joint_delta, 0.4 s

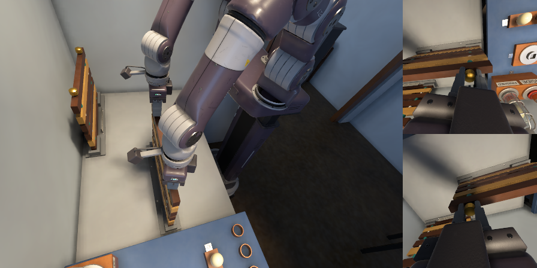R joints -37 37 21 85 0 37 -137, 413 80 1048, 1 0 -100, 10 99 0, 24. L joints 24 24 34 91 0 32 137, 415 350 1047, 0 0 -100, 32 95 0, 24. Torso joints 860. Base. Camera 495 554 1522, -33 -55 -76, -93 31 19

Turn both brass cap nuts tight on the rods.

R501499501500498501668476 L500500500500499500329476 B500500500
